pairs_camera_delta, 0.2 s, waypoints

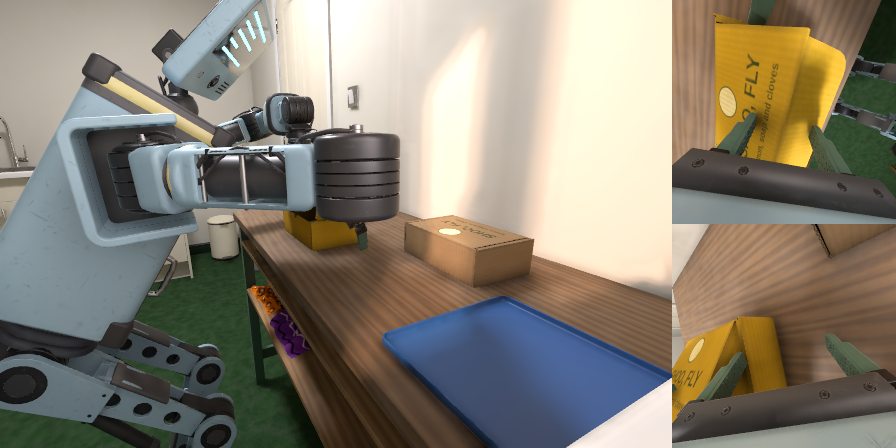R 40 11 844, 15 62 77, 41 67 -62, 110. L -94 -100 943, 4 96 27, -90 15 -41, 73. Base. Camera 297, -3 -96 -26

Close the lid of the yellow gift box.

R: position x=+0 y=+7 z=+1 rotation rx=-1.9 ry=+0.2 rz=-0.3 grip=-1 | L: position x=+1 y=+7 z=+3 rotation rx=+3.5 ry=+2.0 rz=-7.6 grip=-3 | base forward=+0 left=+0 turn_left=+0.0
